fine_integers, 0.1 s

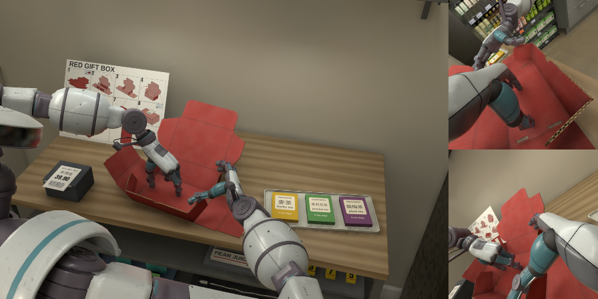R 730 -85 94, -5 95 -31, 100 5 0, 119, tips 21 -39 134, 30 156 134, 6 156 136. L 716 53 23, 1 -1 -100, -5 100 -1, 54, tips 22 -6 154, 21 -108 155, 9 -54 93. Base. Camera -255 -677 1057, 72 38 -59, 48 -88 2
73005,-8471,9366,-13962,-14702,-10134,11900,2099,-3930,13361,2964,15574,13435,554,15612,13563,71620,5292,2265,-744,31352,-81,5402,2180,-644,15361,2107,-10776,15512,872,-5395,9252,0,0,0

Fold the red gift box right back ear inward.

73082,-8736,8800,-13892,-14533,-10322,11900,2099,-3030,14161,2964,14674,14235,554,14612,14363,71310,5308,30,-496,31492,201,3930,2082,-1455,15361,2451,-10988,15580,873,-5396,9262,-17,3,0
